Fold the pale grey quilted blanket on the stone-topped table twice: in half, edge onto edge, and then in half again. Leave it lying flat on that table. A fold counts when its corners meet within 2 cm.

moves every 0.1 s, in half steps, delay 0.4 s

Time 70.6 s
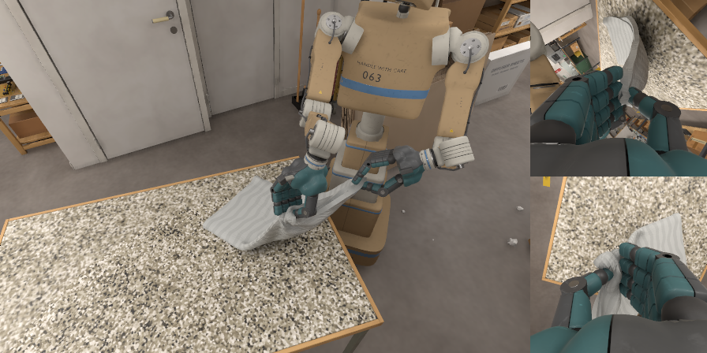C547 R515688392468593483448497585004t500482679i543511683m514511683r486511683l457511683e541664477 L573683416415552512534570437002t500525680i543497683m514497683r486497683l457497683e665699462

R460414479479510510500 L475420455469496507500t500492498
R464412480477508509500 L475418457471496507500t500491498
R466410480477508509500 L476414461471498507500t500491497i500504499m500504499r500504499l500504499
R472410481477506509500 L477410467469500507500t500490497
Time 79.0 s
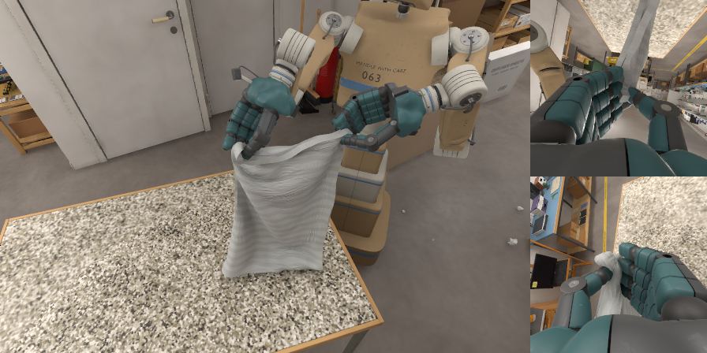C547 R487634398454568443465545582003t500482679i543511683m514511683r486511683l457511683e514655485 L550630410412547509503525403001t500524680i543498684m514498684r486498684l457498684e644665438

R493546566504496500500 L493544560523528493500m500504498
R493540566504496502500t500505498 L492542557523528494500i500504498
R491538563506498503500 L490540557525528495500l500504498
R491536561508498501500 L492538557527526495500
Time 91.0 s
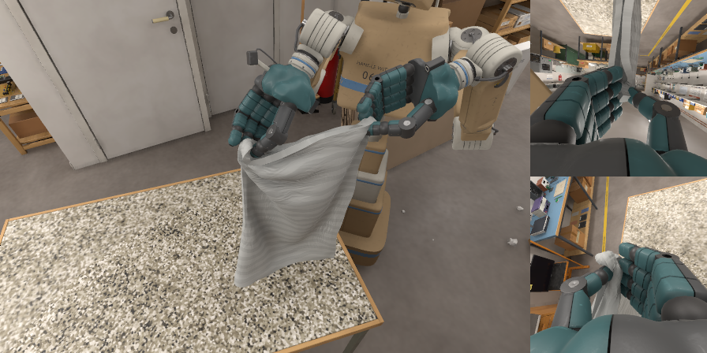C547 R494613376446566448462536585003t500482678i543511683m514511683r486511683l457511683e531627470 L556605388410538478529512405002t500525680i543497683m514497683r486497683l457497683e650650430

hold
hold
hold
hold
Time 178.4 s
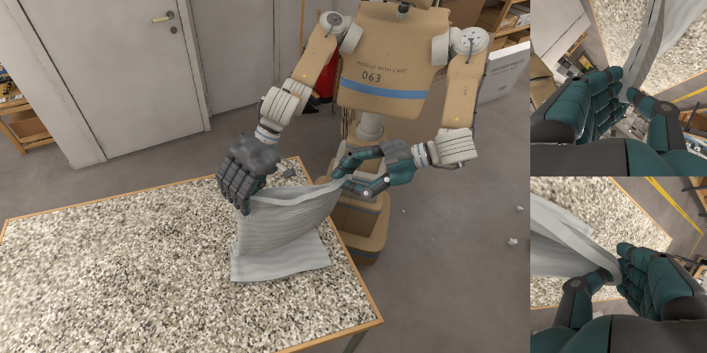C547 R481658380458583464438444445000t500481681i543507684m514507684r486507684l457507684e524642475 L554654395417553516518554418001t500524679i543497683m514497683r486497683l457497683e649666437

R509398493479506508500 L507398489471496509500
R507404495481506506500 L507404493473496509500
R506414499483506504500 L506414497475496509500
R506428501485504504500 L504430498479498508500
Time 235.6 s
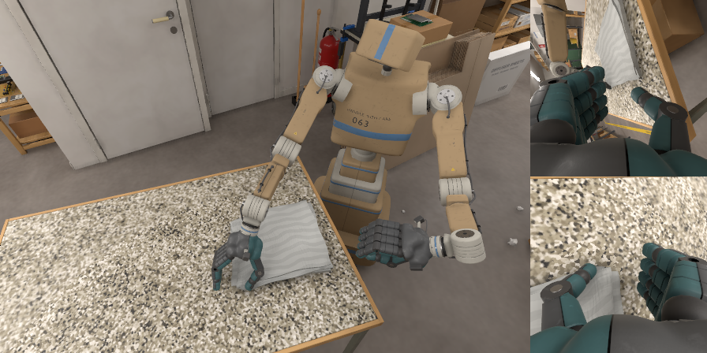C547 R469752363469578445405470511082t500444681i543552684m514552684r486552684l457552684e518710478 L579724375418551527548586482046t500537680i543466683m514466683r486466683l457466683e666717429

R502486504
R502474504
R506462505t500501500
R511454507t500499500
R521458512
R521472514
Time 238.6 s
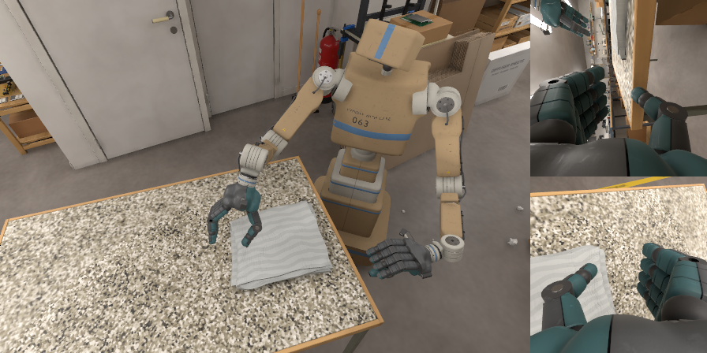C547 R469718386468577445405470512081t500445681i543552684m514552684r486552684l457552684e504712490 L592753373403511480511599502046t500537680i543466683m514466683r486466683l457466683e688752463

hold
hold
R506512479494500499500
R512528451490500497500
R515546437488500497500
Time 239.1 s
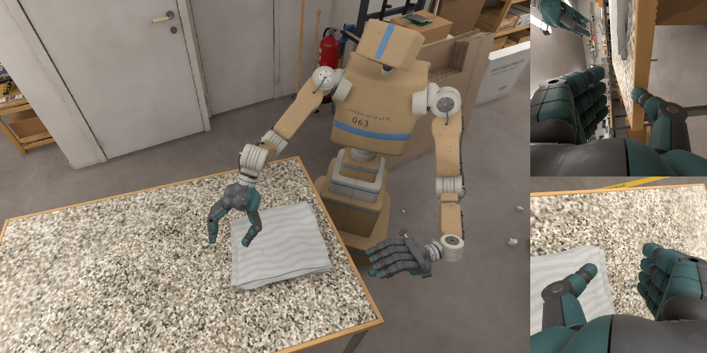C547 R469718386468577445405470512081t500445681i543552684m514552684r486552684l457552684e504712490 L591753373403511480511599502046t500537680i543466683m514466683r486466683l457466683e688752463

R515550435488498497500
R517556436488498497500
R517556438486500496500
R516560447486500496500
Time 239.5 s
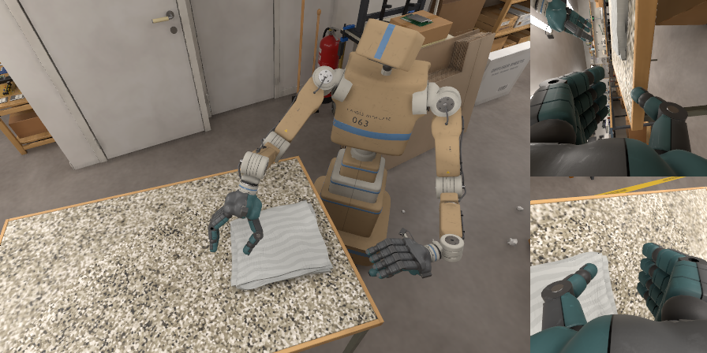C547 R470722378470575442405472513081t500445681i543552684m514552684r486552684l457552684e507713488 L591753373403511480511599502046t500537680i543466683m514466683r486466683l457466683e688752463

R515556457488500497500
R513550469492500499500 L500496502
R510544481
R507536493
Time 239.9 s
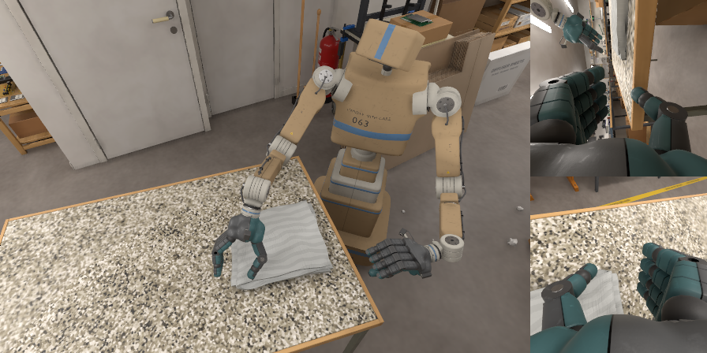C547 R474737362473571435404477514081t500445681i543552684m514552684r486552684l457552684e515714482 L591753373403511480511599502046t500537680i543466683m514466683r486466683l457466683e688752463

R504524500
R504512504
hold
hold
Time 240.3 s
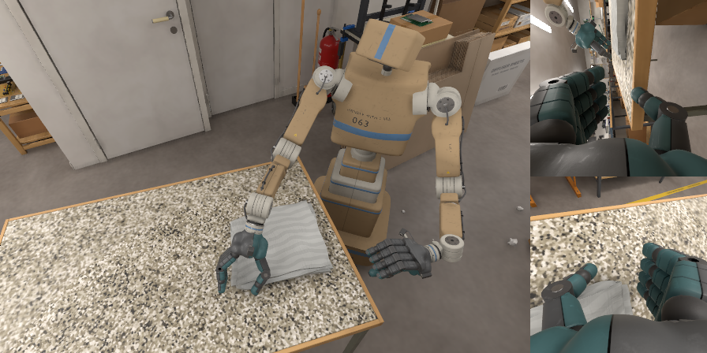C547 R476747357473569433404478515081t500445681i543552684m514552684r486552684l457552684e518714480 L591753373403511480511599502046t500537680i543466683m514466683r486466683l457466683e688752463

hold
R504500502
R504504500
R506504499
R506504501
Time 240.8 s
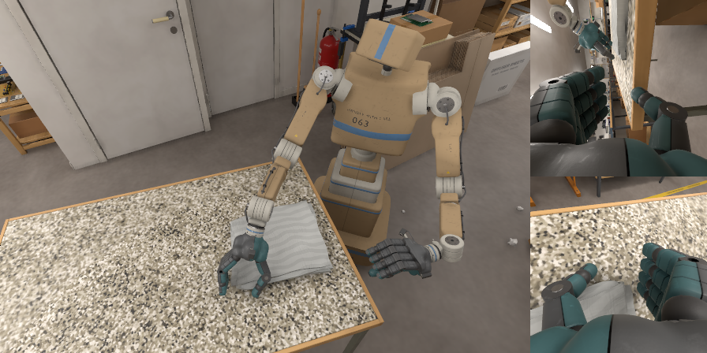C547 R476750357473569432404477515081t500445681i543552684m514552684r486552684l457552684e519715480 L591753373403511480511599502046t500537680i543466683m514466683r486466683l457466683e688752463

R504504502
R502506504
R502504504
R501504506
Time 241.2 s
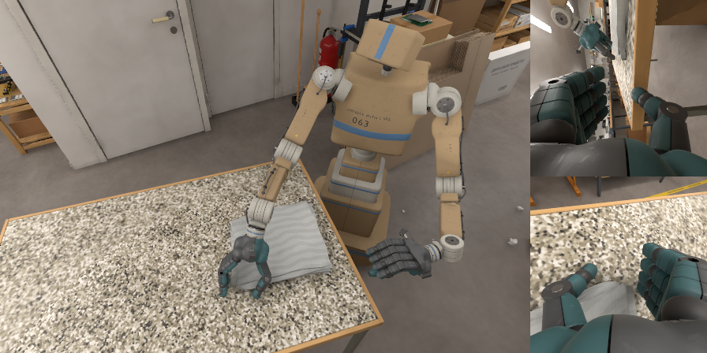C547 R476751356473569432404477515081t500445681i543552684m514552684r486552684l457552684e520715480 L591753373403511480511599502046t500537680i543466683m514466683r486466683l457466683e688752463

hold
hold
hold
R502498504
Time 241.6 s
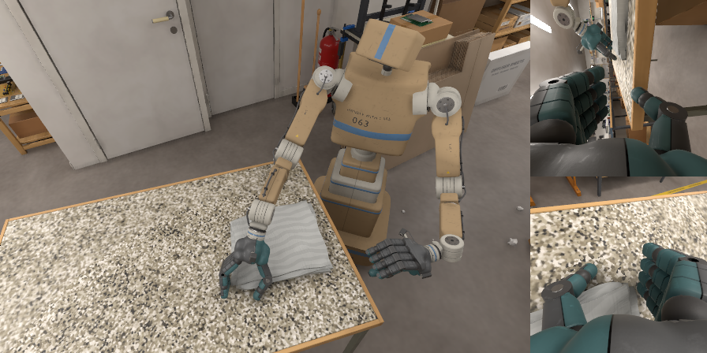C547 R477753356473569432404477515081t500445681i543552684m514552684r486552684l457552684e520715480 L591753373403511480511599502046t500537680i543466683m514466683r486466683l457466683e688752463

R504500504
R506500505
R506502505
hold
R502496504
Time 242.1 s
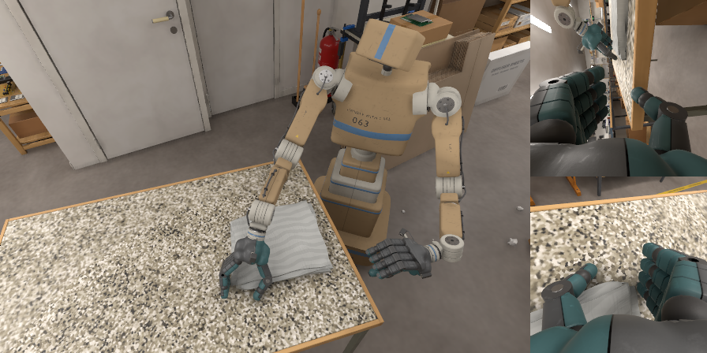C547 R477754356473569432404477515081t500445681i543552684m514552684r486552684l457552684e521716480 L591753373403511480511599502046t500537680i543466683m514466683r486466683l457466683e688752463

Rt500499499
hold
hold
Rt500499500
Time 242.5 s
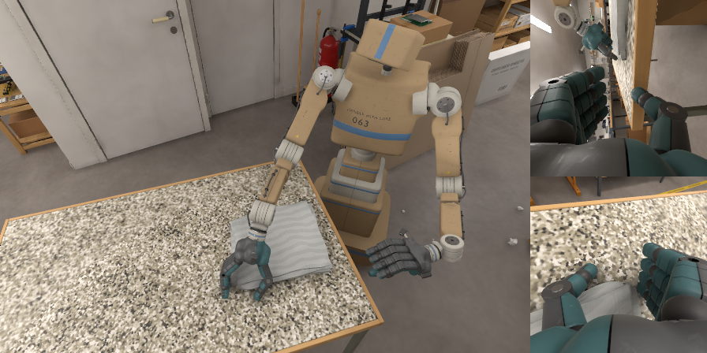C547 R477754356473568432404477515081t500445681i543552684m514552684r486552684l457552684e521716480 L591753373403511480511599502046t500537680i543466683m514466683r486466683l457466683e688752463

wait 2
R505496507498498498500l500501500
R511496507
R515496508
R515496506500500498500
R513496506
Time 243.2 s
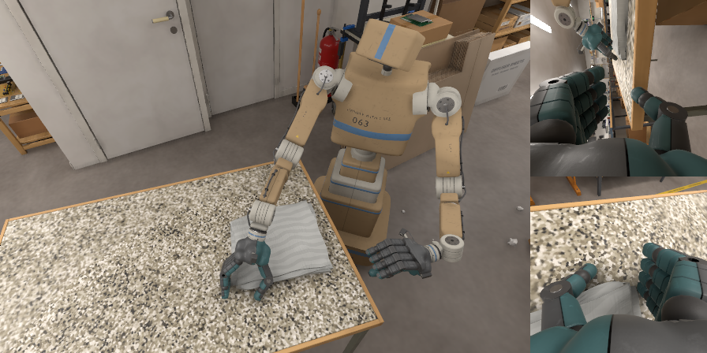C547 R477754356473569433404477515082t500444680i543552684m514552684r486552684l457552684e521716480 L591753373403511480511599502046t500537680i543466683m514466683r486466683l457466683e688752463

R511496505
hold
hold
hold
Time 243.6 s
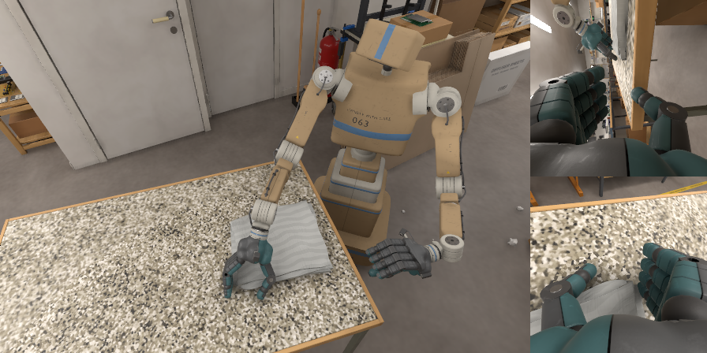C547 R480754356474569432403478514082t500444680i543552684m514552684r486552684l457552684e521718481 L591753373403511480511599502046t500537680i543466683m514466683r486466683l457466683e688752463

R506496505
hold
R506496505
R502496504
R494494503
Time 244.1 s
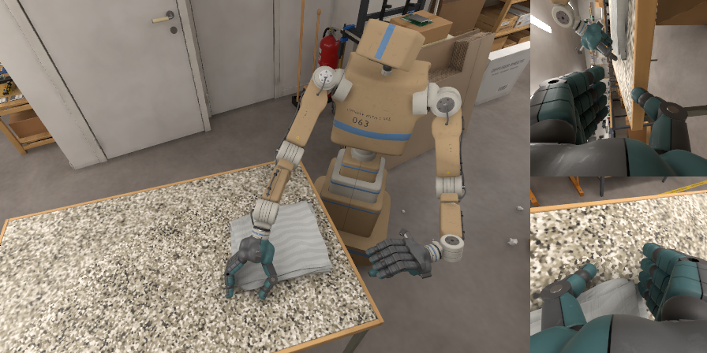C547 R481754357474569432403478514082t500444680i543552684m514552684r486552684l457552684e521719481 L591753373403511480511599502046t500537680i543466683m514466683r486466683l457466683e688752463

R484492502
R481482504
R483470508
R487456513l500501500
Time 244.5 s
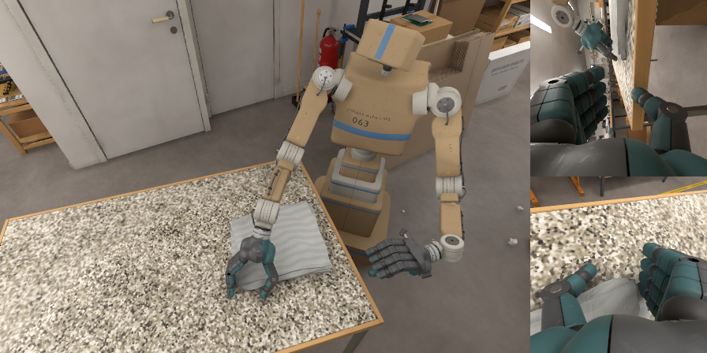C547 R482754357475569432403479514082t500444680i543552684m514552684r486552684l457552684e521719481 L591753373403511480511599502046t500537680i543466683m514466683r486466683l457466683e688752463

R490452513l500499500
R497468510l500499500
R499488506l500501500
Rl500501500
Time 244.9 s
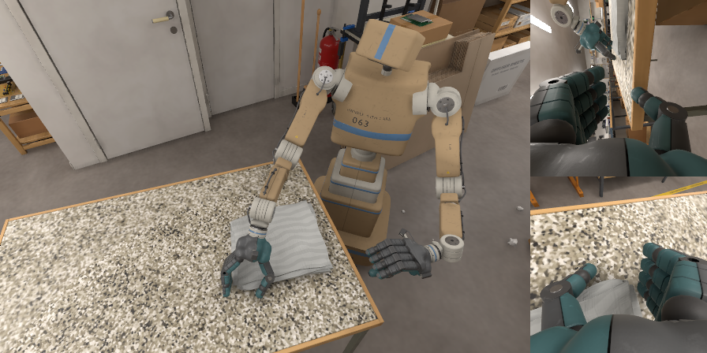C547 R478750357475569432403479515082t500444680i543552684m514552684r486552684l457552684e519716481 L591753373403511480511599502046t500537680i543466683m514466683r486466683l457466683e688752463

Rl500501500
R502492504l500499500
R499474510l500499500
R496454516l500501500
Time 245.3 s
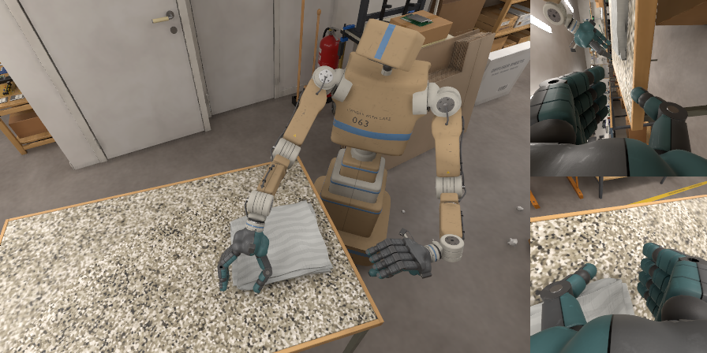C547 R477745358475569432403479514082t500444680i543552684m514552684r486552684l457552684e518716482 L591753373403511480511599502046t500537680i543466683m514466683r486466683l457466683e688752463

R493434525l500501500
R492424533l500501500
R485422545l500501500
R482424554l500500499
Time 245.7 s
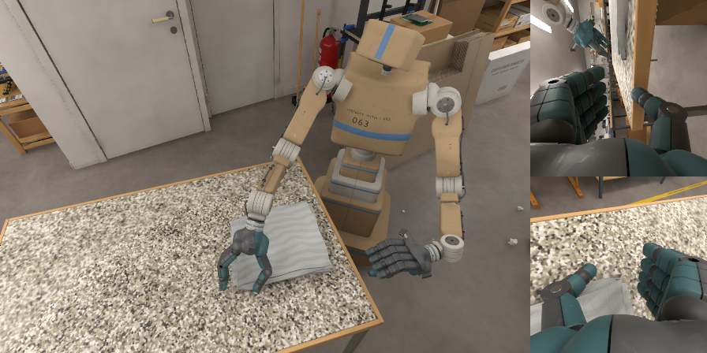C547 R476742359475569432403479515082t500444680i543552684m514552684r486552684l457552684e516715482 L591753373403511480511599502046t500537680i543466683m514466683r486466683l457466683e688752463

R479430562l500500499
R479440564l500501500
R479456560l500501500
R483466548l500501500
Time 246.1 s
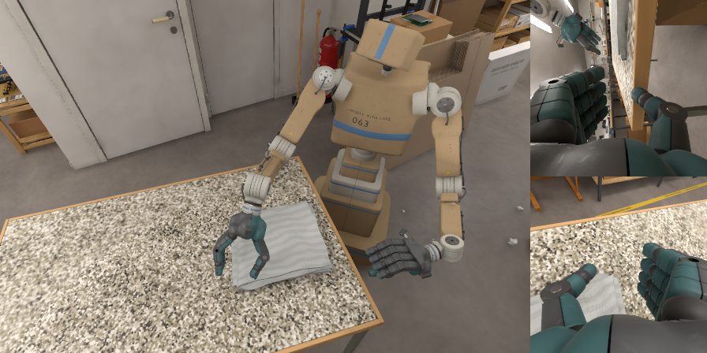C547 R474728365474569432403479515082t500444680i543552684m514552684r486552684l457552684e512715485 L591753373403511480511599502046t500537680i543466683m514466683r486466683l457466683e688752463

R489480529l500501500
Rl500501500
Rl500501500
Rl500501500
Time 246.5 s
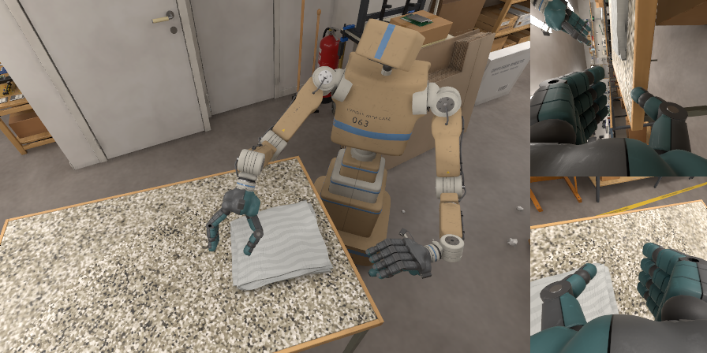C547 R469715380474568432403479515082t500444680i543552683m514552683r486552683l457552683e501714494 L591753373403511480511599502046t500537680i543466683m514466683r486466683l457466683e688752463

Rl500501500
Rl500501500
Rl500501500
Rl500501500
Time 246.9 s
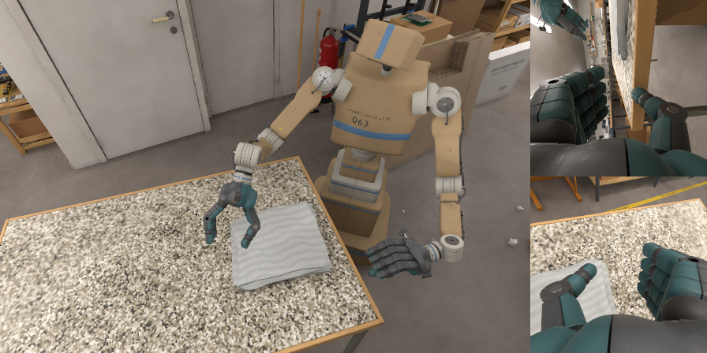C547 R468714382475569432403479514082t500444680i543552683m514552683r486552683l457552683e500714495 L591753373403511480511599502046t500537680i543466683m514466683r486466683l457466683e688752463

Rl500501500
Rl500501500
Rl500501500
Rl500501500
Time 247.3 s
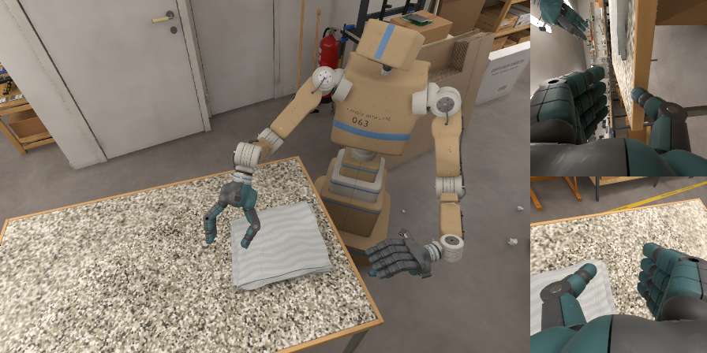C547 R468714382475569432403479514082t500444680i543552683m514552683r486552683l457552683e500714495 L591753373403511480511599502046t500537680i543466683m514466683r486466683l457466683e688752463

Rl500501500
Rl500501500
Rl500501500
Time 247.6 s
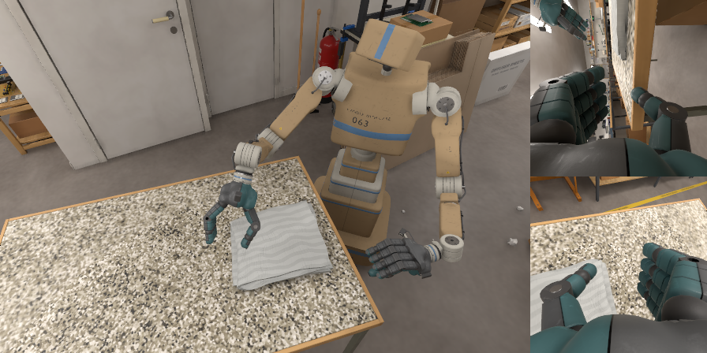C547 R468714382475569432403479514082t500444680i543552683m514552683r486552683l457552683e500714495 L591753373403511480511599502046t500537680i543466683m514466683r486466683l457466683e688752463

Rl500501500
Rl500501500
Rl500501500
Rl500501500
Rl500501500
Rl500501500
Rl500501500
Rl500501500
Rl500501500
Rl500501500
Rl500501500
Rl500501500
Rl500501500
Rl500501500
Rl500501500
Rl500501500
Rl500501500
Rl500501500
Rl500501500
Rl500501500
Rl500501500
done
